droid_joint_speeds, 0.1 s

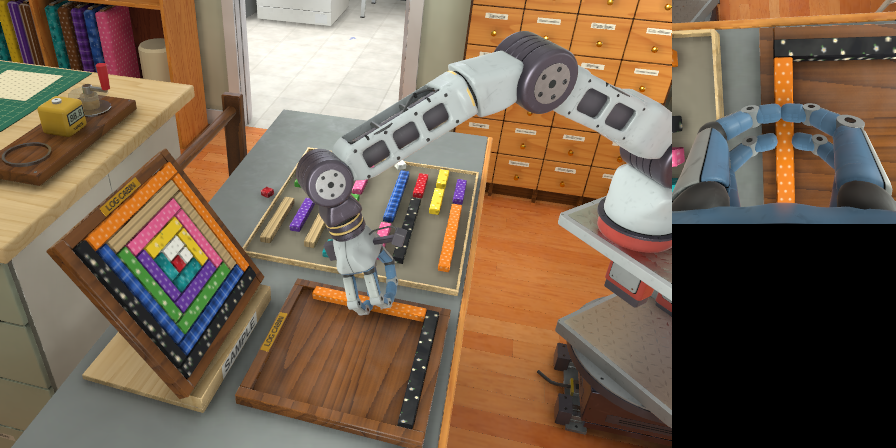R joints 7 55 59 15 85 -55, 965 -21 31, -29 30 -91, 72 69 -1, 0, tips 18 -9 130, 18 4 130, -18 16 131, -18 -16 131. Torso joints 290. Base. Camera 1444 629 758, -42 -70 -58, -87 50 2

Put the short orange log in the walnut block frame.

[0.00, 0.00, 0.00, 0.00, 0.00, 0.00, 0.93, 0.000, -0.080, 0.010, 0.000, 0.090, 0.010, 0.000, 0.050, 0.010, 0.000, -0.050, 0.010, 0.000, 0.000, 0.000, 0.00]
